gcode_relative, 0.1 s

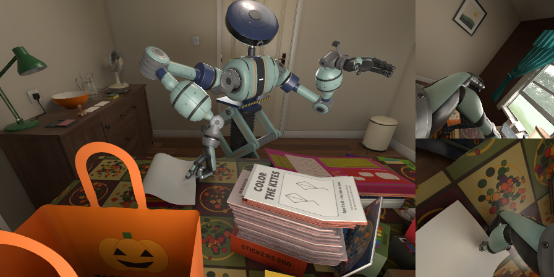R 255 -578 17, -21 -86 -46, 48 32 -82, 0, tips 14 40 125, 16 53 126, 6 45 63, -10 43 55. L 558 131 342, 66 -70 -28, -74 -66 -10, 96, tips 15 12 123, 21 -106 124, 4 -106 125, -13 -107 122. Camera 764 -913 476, -69 57 -45, 65 76 -3

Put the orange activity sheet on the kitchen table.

T1 G91 G1 X0.3 Y0.6 Z0.7 A1.3 B-1.0 C0.0 S0.5
T1 M100 (thumb) -0.5 -7.0 1.5
T1 M100 (index) -1.0 6.5 2.0
T1 M100 (middle) 0.0 -1.0 3.6
T1 M100 (ring) 0.0 -1.6 3.1
